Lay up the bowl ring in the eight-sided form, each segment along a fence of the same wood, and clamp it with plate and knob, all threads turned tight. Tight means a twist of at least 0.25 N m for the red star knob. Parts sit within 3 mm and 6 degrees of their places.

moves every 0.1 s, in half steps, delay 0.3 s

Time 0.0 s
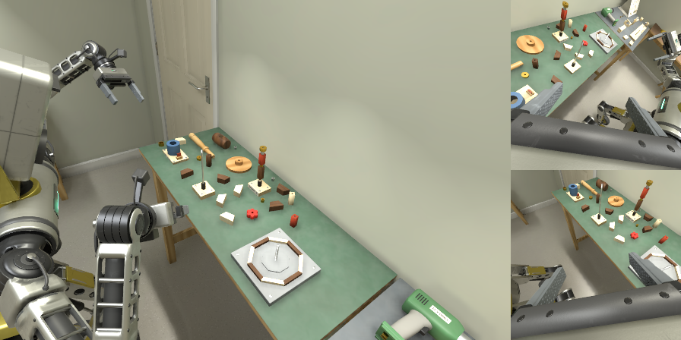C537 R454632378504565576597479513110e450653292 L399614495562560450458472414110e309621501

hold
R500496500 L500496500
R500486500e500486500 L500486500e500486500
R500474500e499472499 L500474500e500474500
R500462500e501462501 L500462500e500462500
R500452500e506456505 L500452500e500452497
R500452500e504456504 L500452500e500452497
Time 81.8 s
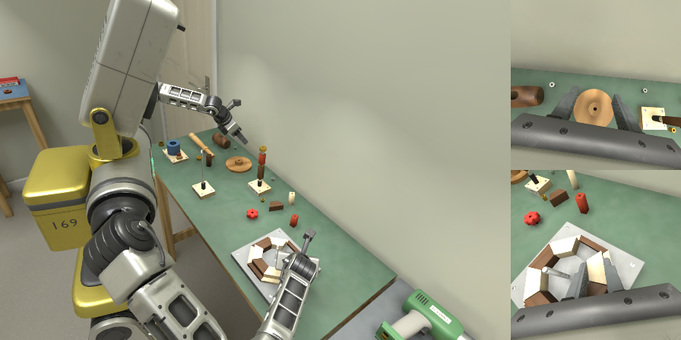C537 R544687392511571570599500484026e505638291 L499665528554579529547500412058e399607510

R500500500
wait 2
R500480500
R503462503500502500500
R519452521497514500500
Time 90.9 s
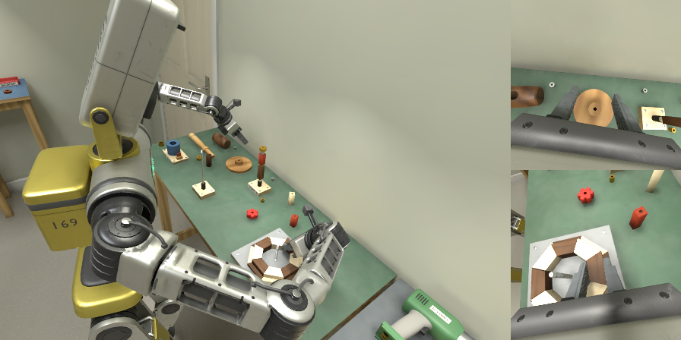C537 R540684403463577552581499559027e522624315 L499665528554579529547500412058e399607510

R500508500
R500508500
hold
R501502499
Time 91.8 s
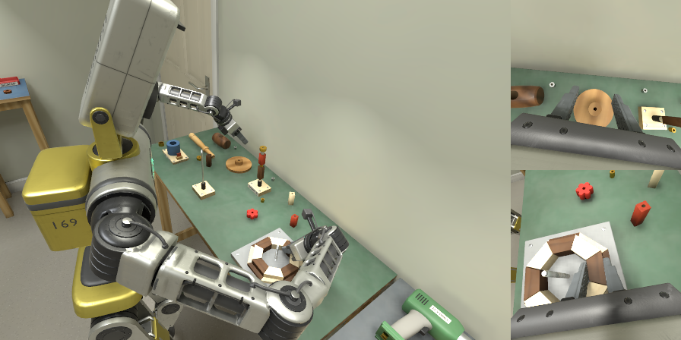C537 R540687403463577552581499559027e522626316 L499665528554579529547500412058e399607510

hold
hold
R500500500
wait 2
R500480500 L494526492501500499500
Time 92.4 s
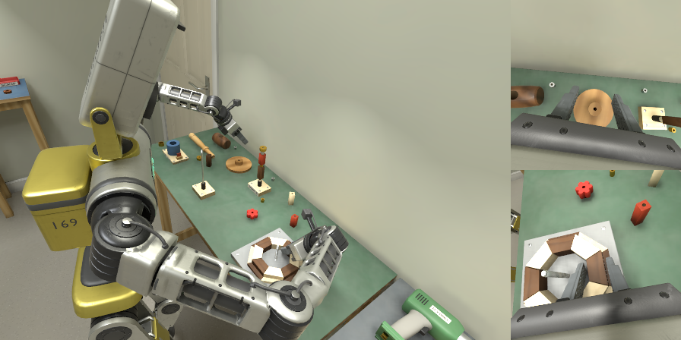C537 R540687402464578551581499559036e522625316 L499665528554579529547500412058e399607510

R503462497500502500500 L490554485501500496500
R515454481500514500500 L485572478501500496500
R530458462500526500500 L485576475501500496500
R539468446500532500500 L488566478503500497500
R545478440500532500500e483476443 L492550485503500497500
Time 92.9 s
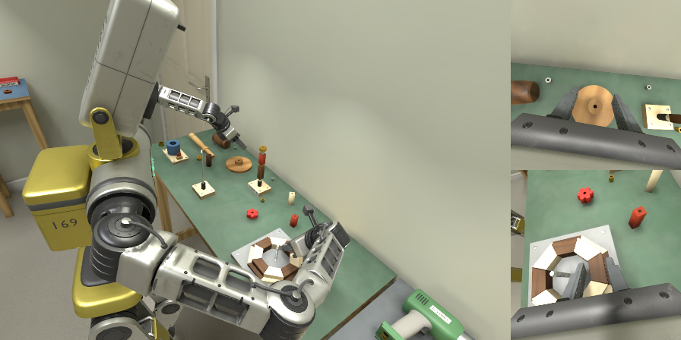C537 R541682402465578552582499557036e522624315 L498672526555578529547500412058e399607510

R546484439499532501500 L496528493
R546488439499534501500 L499508499
R546486436500534500500
R546484436500534500500
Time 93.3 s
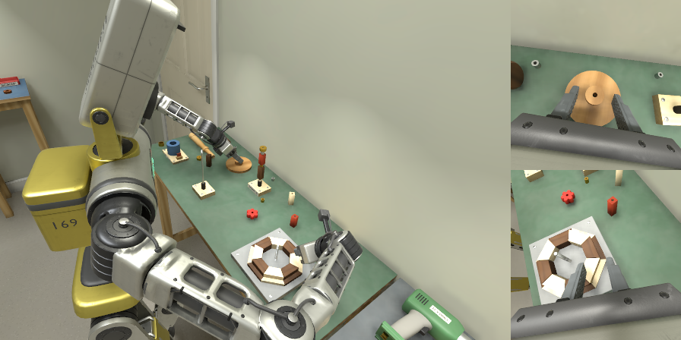C537 R550675390478578559593499536036e519618303 L495686522557576530547500412058e400609510

R546480439500534500500
R546478439500532500500
R546474439500532500500
R545472438499534501500
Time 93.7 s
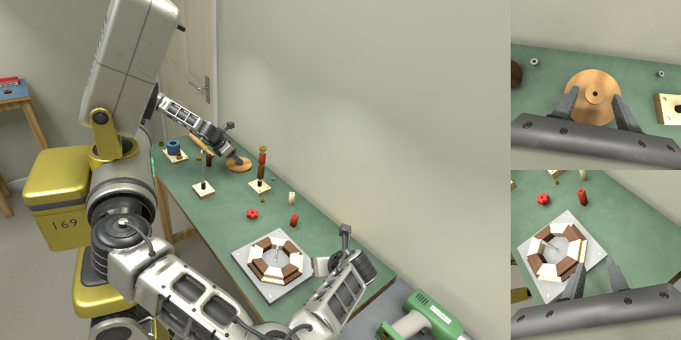C537 R560672376494578562599500510036e514615292 L495686522557576531547500412058e401610510

R543474439499534501500
R542480441500532500500
R537490449500526500500
R528500461499520499500
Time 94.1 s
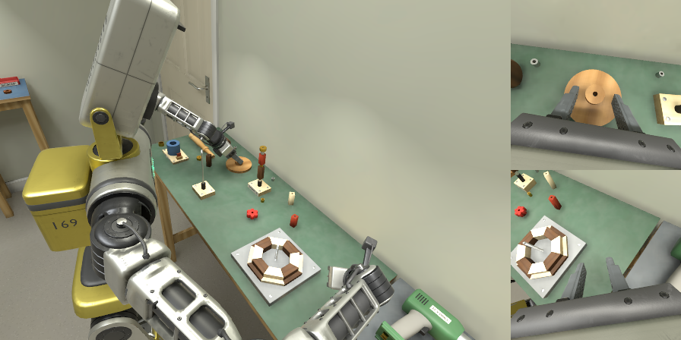C537 R570666362509578562599500484036e510612285 L495686522557576531547500412058e401610510

R515502478
R504502493500504500500
hold
hold
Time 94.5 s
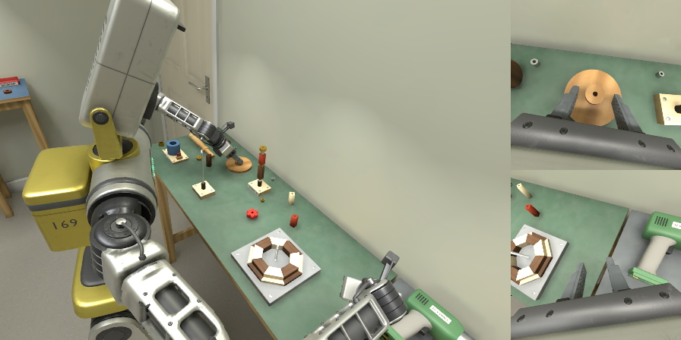C537 R577664352521578559594500467036e506611281 L495686522557576531547500412058e401610510

hold
L501504501
L503508503
L504510501
L504510501
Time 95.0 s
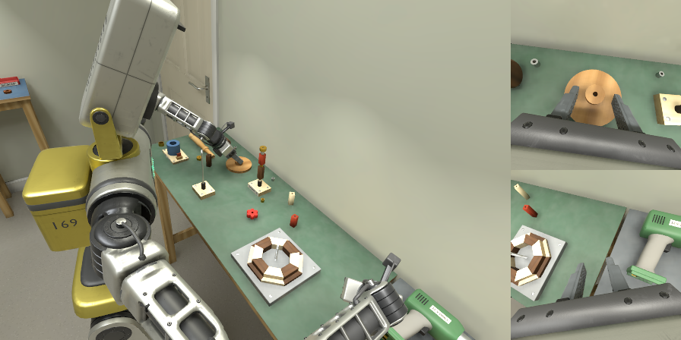C537 R578664352521578558594500466036e506611281 L495686522557576531547500412058e401610510

L506510503
L506510503
L504510504
L504510501
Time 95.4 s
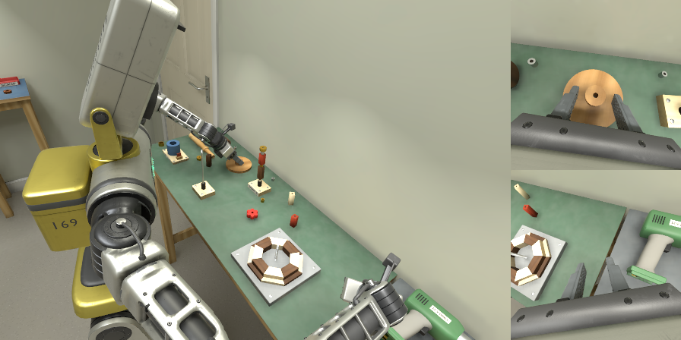C537 R578664352521578558594500466036e506611281 L496688522557576531547500412058e402611510

L504510501
hold
hold
L500500500499500501465
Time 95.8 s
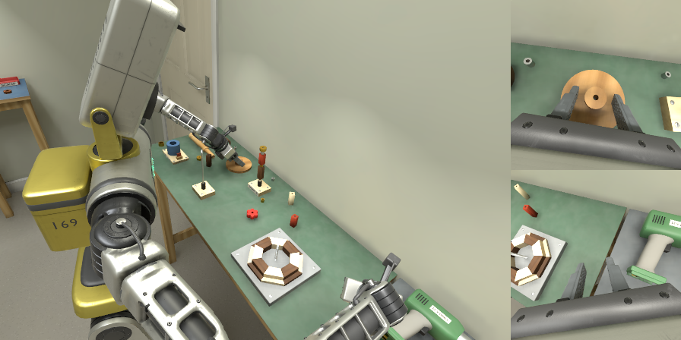C537 R578664352521578558594500466036e506611281 L497690523557576530547500412058e404612510

hold
hold
hold
hold
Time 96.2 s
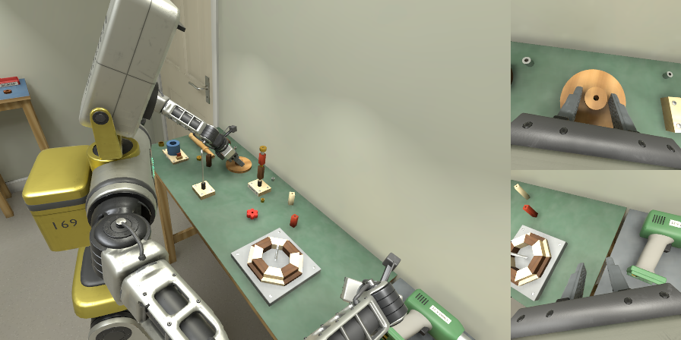C537 R578664352521578558594500466036e506611281 L498691523557577530547500412035e404612511

hold
L500484500
L499464499
L494440492501502499500
L489418482500504497500
L486406474500506500500
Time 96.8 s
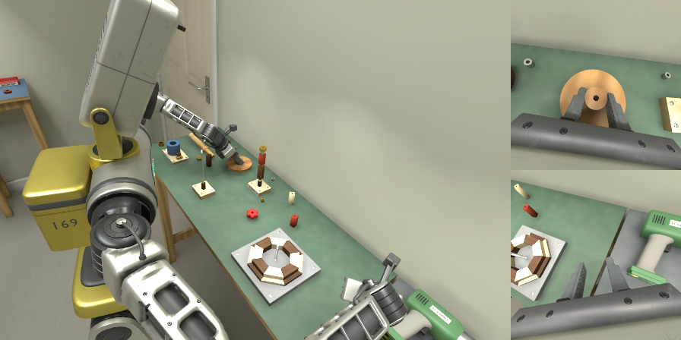C537 R578665352521578558594500466036e506611281 L498688523556577530547500412035e404612510

L488402469500508500500
L490404464500506500500
L493406458500506500500
L497410448500506500500
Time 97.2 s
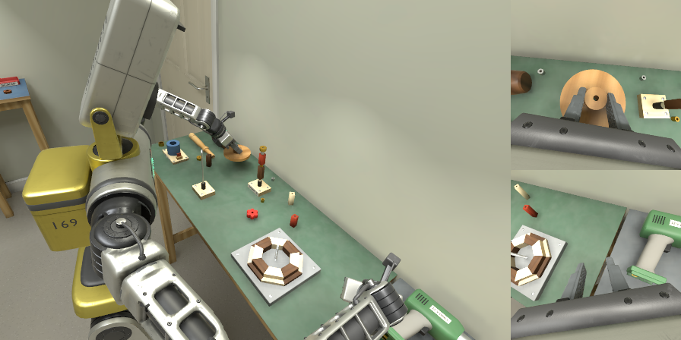C537 R578664352521578559594500466036e506611281 L495670519558576528544500410035e396606509

L502416439500506500500
L509424432500506500500
L514434423499506499500
L520446414499506499500
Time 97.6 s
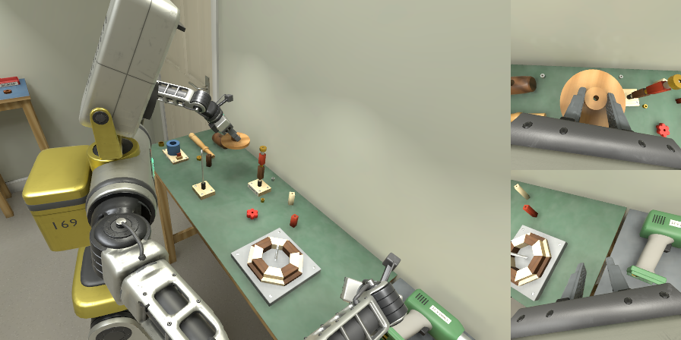C537 R578664352521578558594500466036e506611281 L494650508559576526540500408035e390603507

L525460406500506500500
Re499500499 L531476403500506500500e597504517
Re504490501 L534486403500506500500e609500512
L536496403500506500500e616500502
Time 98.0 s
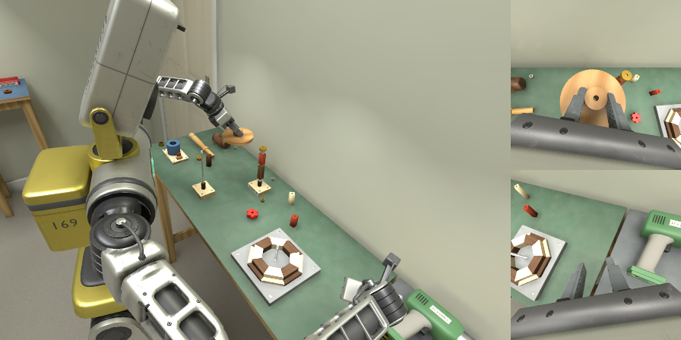C537 R578664352521578558594500466036e506611281 L497636490560576523536500407035e398604509

L538504401500506500500
L538510401500508500500
L535514401499508499500
L534518403499506499500
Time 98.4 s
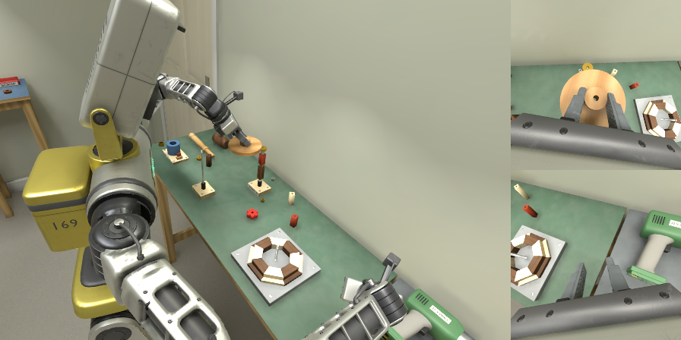C537 R578664352521578558594500466036e506610281 L505634468561576520531500405035e422605512

L534522403500506500500
L534528403500506500500e601510439
L531534406500508500500e587512436
L528542409500508500500e576520434
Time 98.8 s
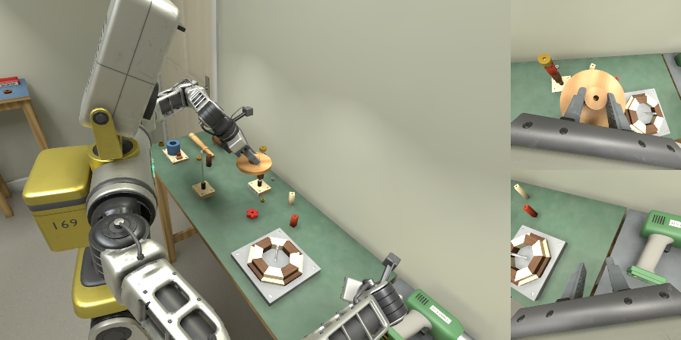C537 R578664352521578558594500466036e506609281 L512637447563576517527500404035e448607505

L525550411499506499500e566528430
L524556416499506499500e554532433
L521562419500508500500e546532433
L523564420500508500500
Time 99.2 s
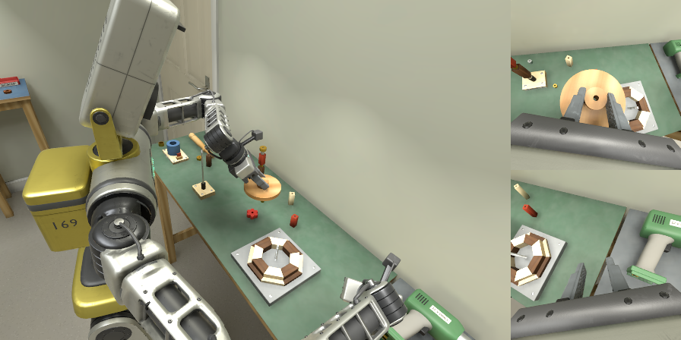C537 R578665352521578558594500466036e506610281 L519646426563576514522500402035e469611490

L524560421499506499500
L526554426499506501500
L526542431499506501500
L525522447
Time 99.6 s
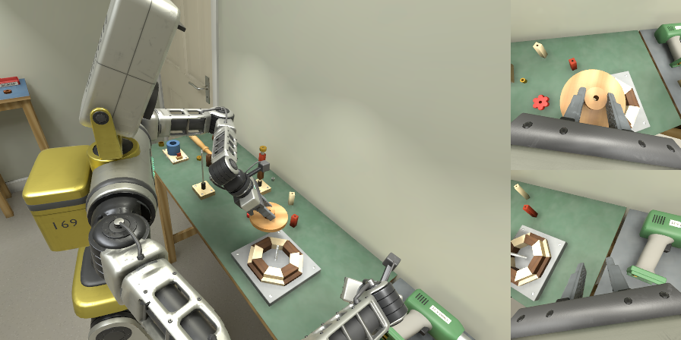C537 R578664352521578558594500466036e506609281 L525659408564576511517500402035e480618475

L521508465
L512500481500502500500
hold
hold
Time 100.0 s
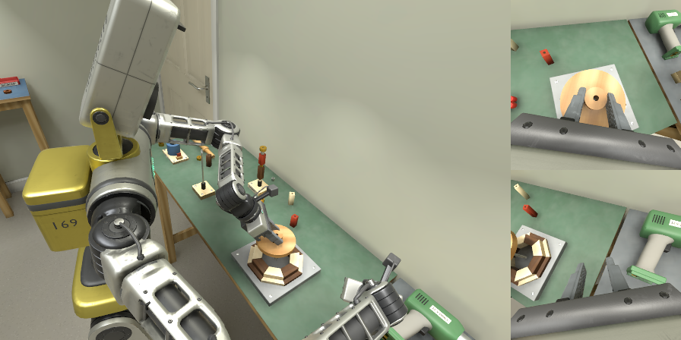C537 R578664352521578558594500466036e506609281 L530667394564576509515500401035e485623462

L500500503
hold
hold
L500502500
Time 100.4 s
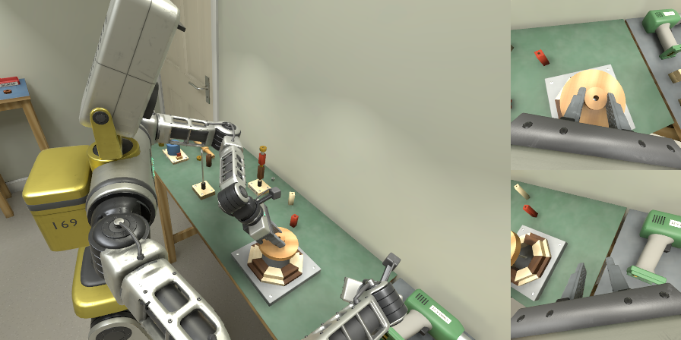C537 R578664352521578558594500466036e506609281 L531667393564576509514500401035e486623459

L500506500
L501510501
L501512501
L500512500
L500510500
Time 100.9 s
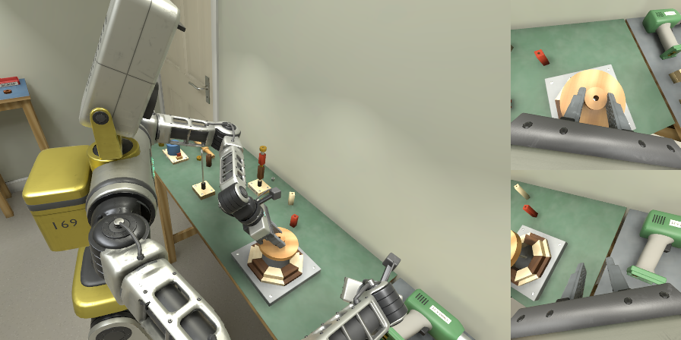C537 R578664352521578558594500466036e506609281 L532668393564576509514500401035e486624459

L500508500
hold
hold
hold
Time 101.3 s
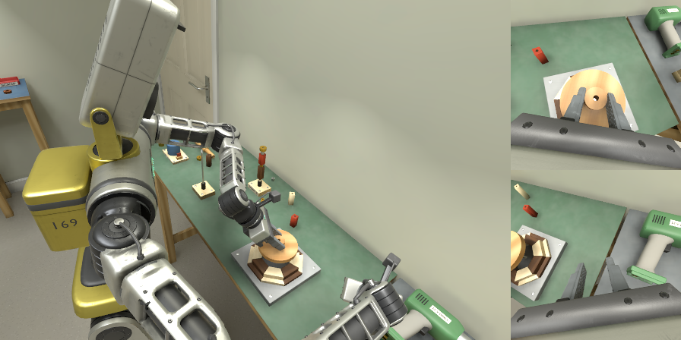C537 R578664352521578558594500466036e506609281 L532670393564576509514500401035e485625459

L500514500
L499530499499500501500
L499536499
L500534500
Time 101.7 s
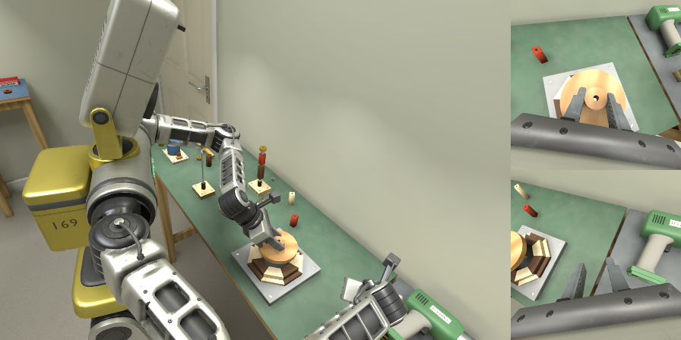C537 R578664352521578558594500466036e506609281 L532671393564576509514500401035e485625459

L500526500
L500516500
L499508499
hold
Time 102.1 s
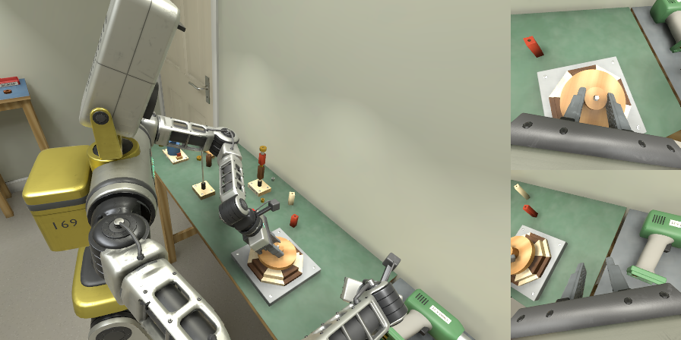C537 R578664352521578558594500466036e506609281 L532679393563577508514499401035e484629459

L500502500
L500502500
hold
hold
L500502500500500500513
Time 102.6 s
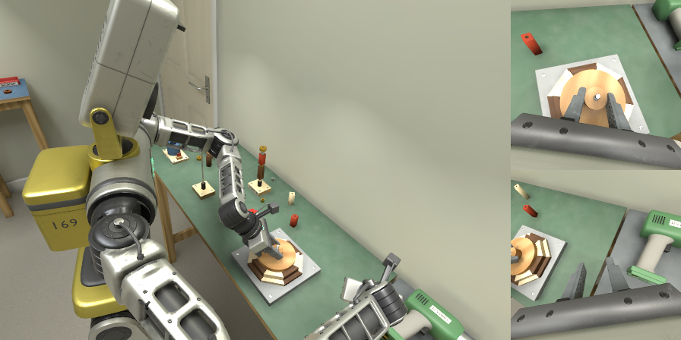C537 R578664352521578558594500466036e506609281 L532680393563577509514500401035e484630459

hold
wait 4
Le506484500
Le513464498
Le515456492
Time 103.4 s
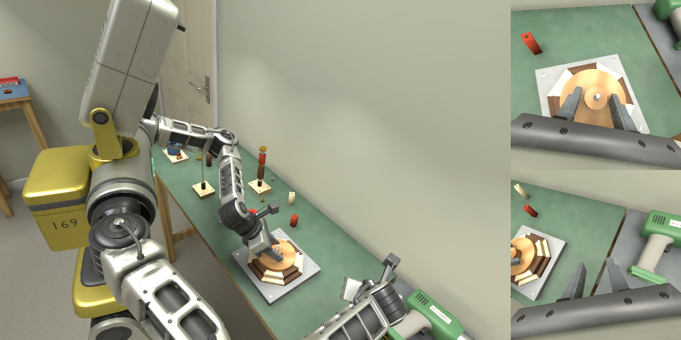C537 R578664352521578558594500466036e506609281 L532681393563577509514500401048e484630459

Le515452490
hold
hold
L500498500
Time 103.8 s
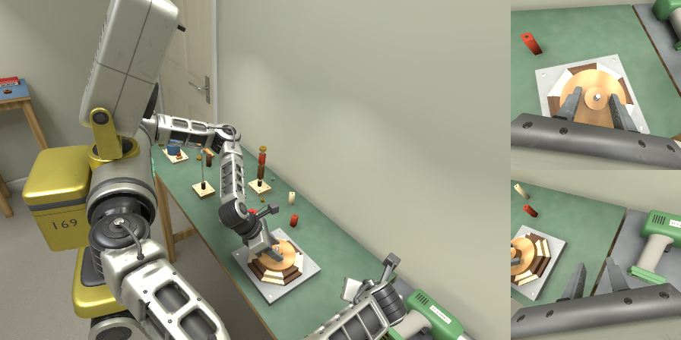C537 R578664352521578558594500466036e506609281 L532681393564577509514500401048e486624458

L500478500
L497458503499498501500e503474506
L478452512499494510500e502466513
L463454525498490520510
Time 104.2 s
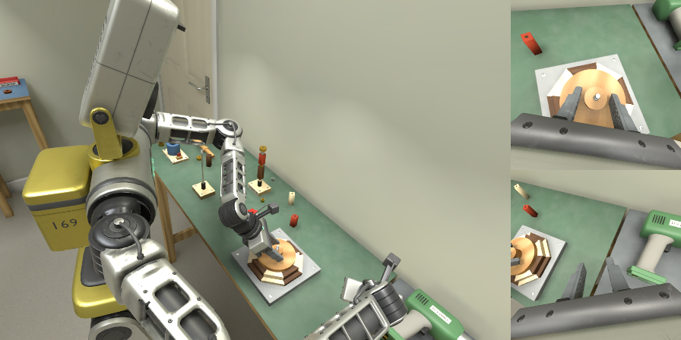C537 R578664352521578558594500466036e506609281 L532680393563577509514500401048e487620457

L465468555495486526500
L472488583494484527500
L476502596492482529500
L475510594492484529500
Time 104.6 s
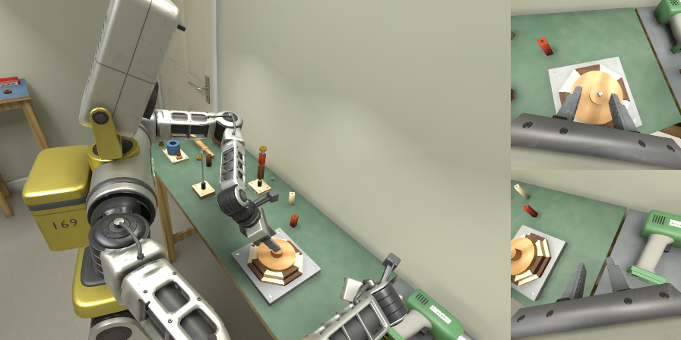C537 R578664352521578559594500466036e506609281 L527671396557581510518500402050e487614461

R500500500 L473516593492484529500
L473522590492484529500
L473534584490484529500
L474546577488484527500
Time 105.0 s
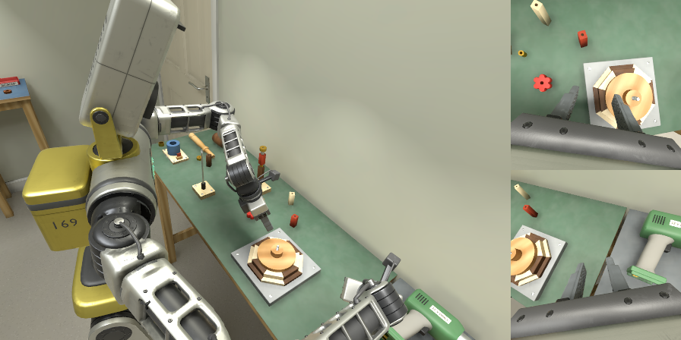C537 R578664352521578559594500466036e506609281 L521670415537592511530499405058e479613478

L478556567490484526500
L482560554489486523500e470518524
L487552537491490519500
L491540524493492513500
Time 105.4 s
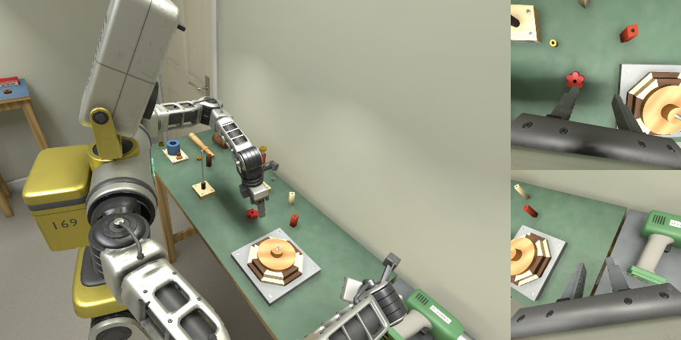C537 R578664352521578559594500466036e506609281 L515677434515599507542499409058e468616491

L495522511496496507500
hold
hold
hold
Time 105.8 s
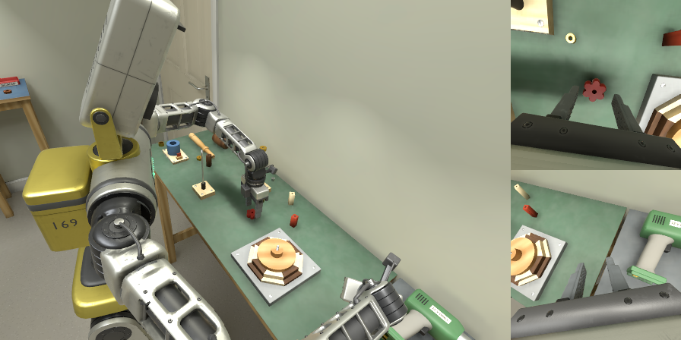C537 R578664352521578558594500466036e506609281 L512689443500600500550500413058e463620494

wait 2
L500504500
L501510499
L501512499
L500512500501500499500
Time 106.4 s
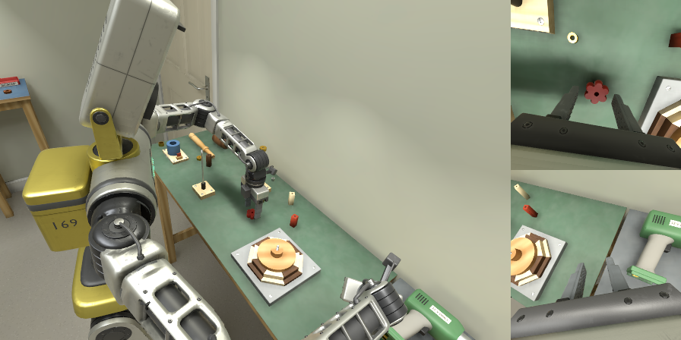C537 R578664352521578558594500466036e506609281 L512689443499600499550500413058e462621494

L500512500
L499512499
L500510500
L500510500
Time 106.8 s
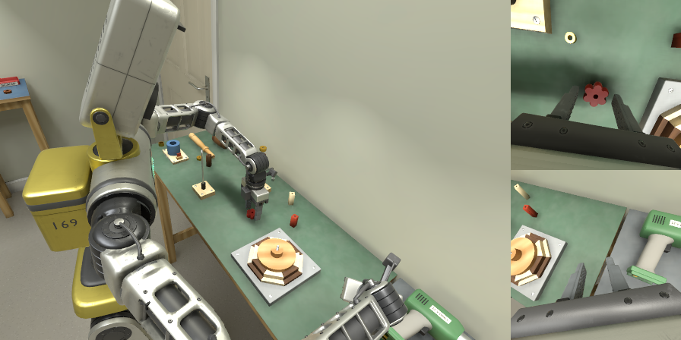C537 R578664352521578558594500466036e506609281 L512692443500600500550500413058e463622494

hold
hold
L500500500500500500470
hold
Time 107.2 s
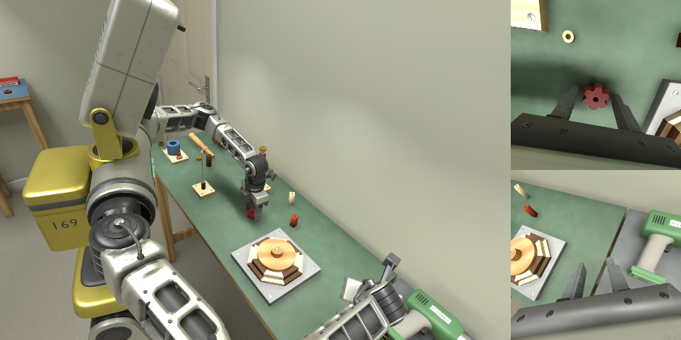C537 R578664352521578558594500466036e506609281 L512694443500600500550500413058e463623493

hold
hold
hold
hold
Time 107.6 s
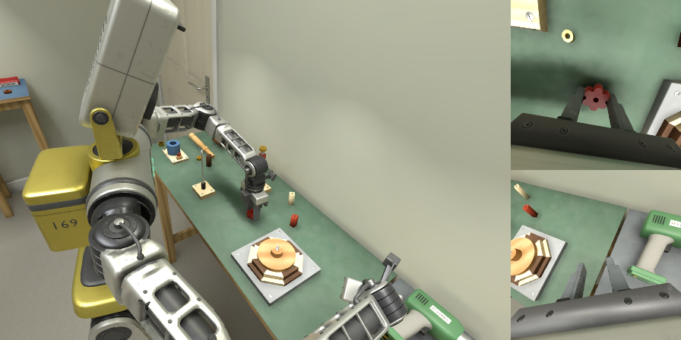C537 R578664352521578558594500466036e506609281 L512694443500600500550500413040e463623493

L500484500
L503468494500498500500
L510456474500488500500
L519452447500476500500
L526454426501470501500
L530458416501466501500
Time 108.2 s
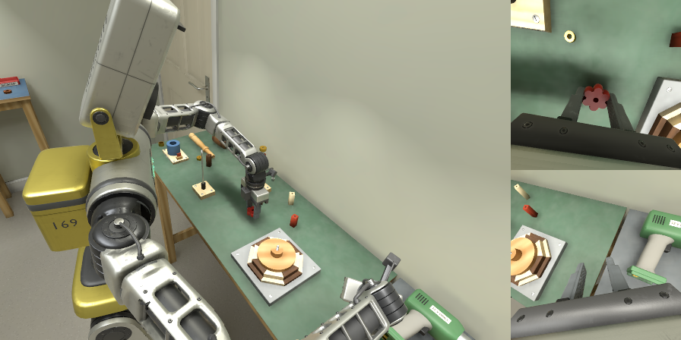C537 R578664352521578558594500466036e506609281 L512690442500600500552500414040e463622494

L532464413500466500500
L532466413499466499500
L532468410499464499500
L531468411500466500500
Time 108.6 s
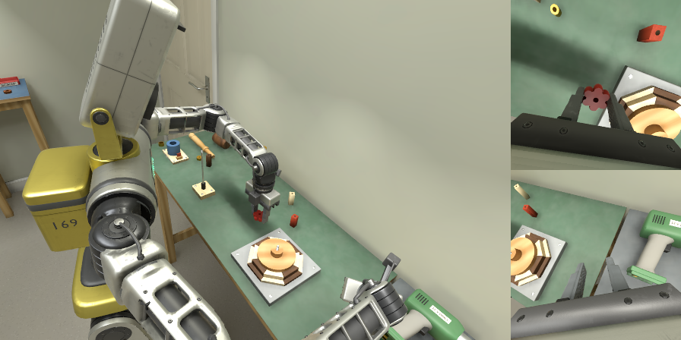C537 R578665352521578558594500466036e506609281 L518680425499600501570501429040e473620484

L530470413500468500500
L528476420500470500500
L525488436499474499500
L515500454499482499500
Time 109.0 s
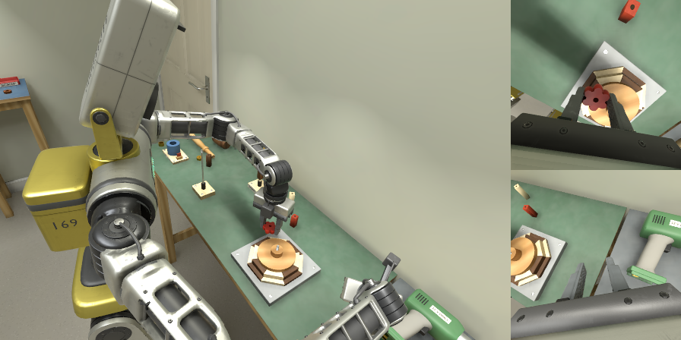C537 R578664352521578558594500466036e506609281 L525673406499600500586501450040e484618467

L508502477500492500500
hold
L500500500
hold
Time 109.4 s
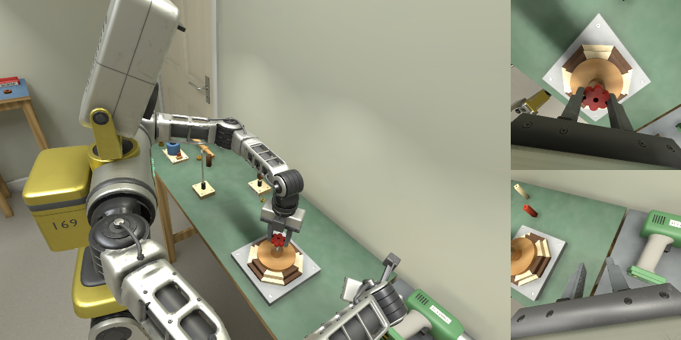C537 R578664352521578558594500466036e506609281 L530671393499600500594501465040e489616453

L500502500
L500506500499500499500
L500510500
L500510500
L500510500
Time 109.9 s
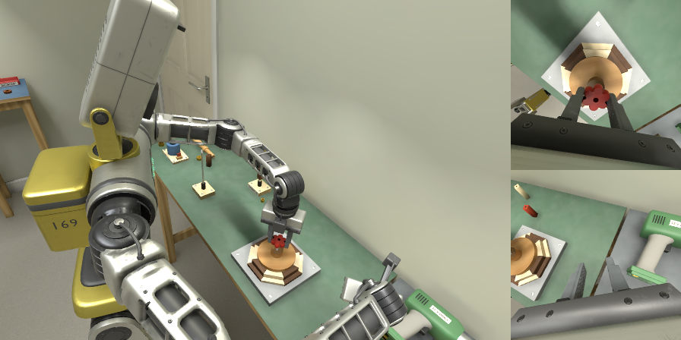C537 R578664352521578558594500466036e506609281 L530671393499600500594501465040e489616452

L500510500
L500512500
L500512500
L500510500
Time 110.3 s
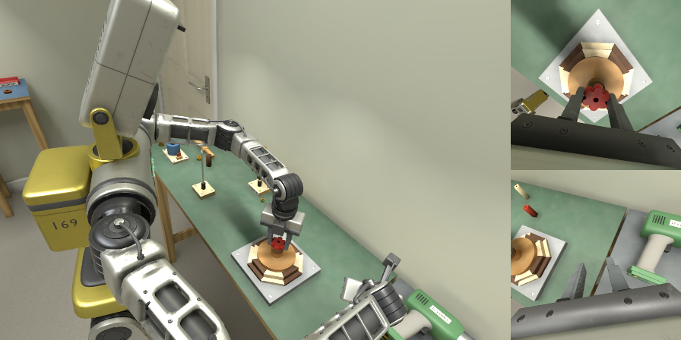C537 R578665352521578558594500466036e506609281 L530673393500600500594500465040e489618452

hold
L499504499499500499500
hold
hold
L499504499499544499500
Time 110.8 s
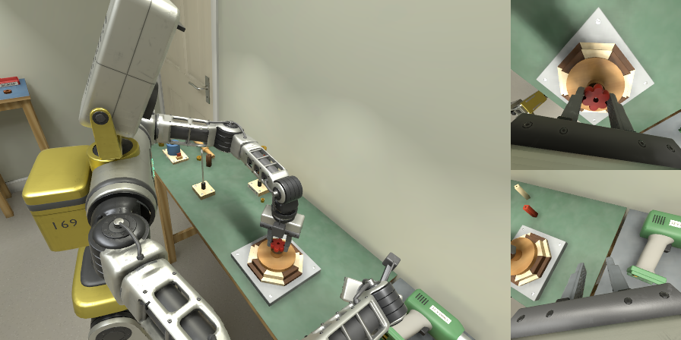C537 R578664352521578558594500466036e506609281 L530675393500600500594500465040e489619452

L499504499499588499500
L499504499499602499500
L499504499499604499500
L499504499500606500500
L499504499499606501500
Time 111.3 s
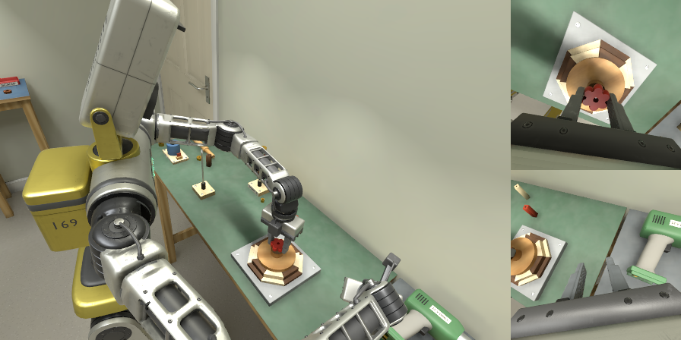C537 R578664352521578558594500466036e506609281 L530675393500600500572500430040e489618452

L499504499499606501500
L499504499499606501500
L499504499499604501500
L499504499499604501500
